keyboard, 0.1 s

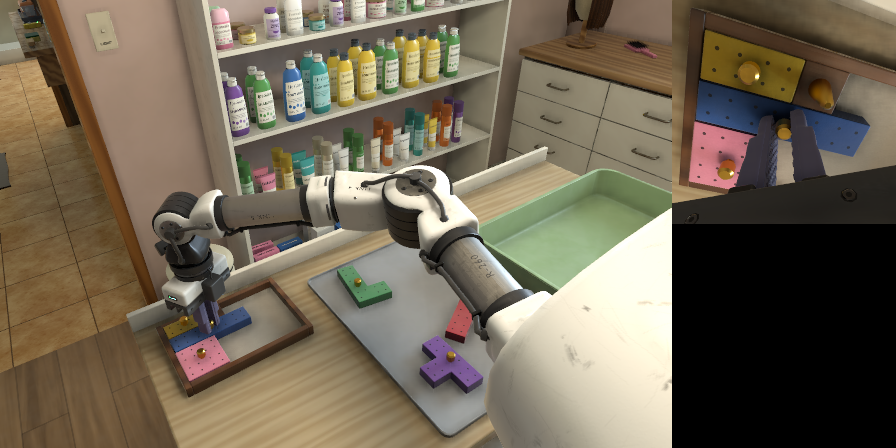R -256 630 624, 1 100 0, 45 0 89, 13. Base. Camera 668, -3 57 82, 100 5 0

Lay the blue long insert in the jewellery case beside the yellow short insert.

> z15
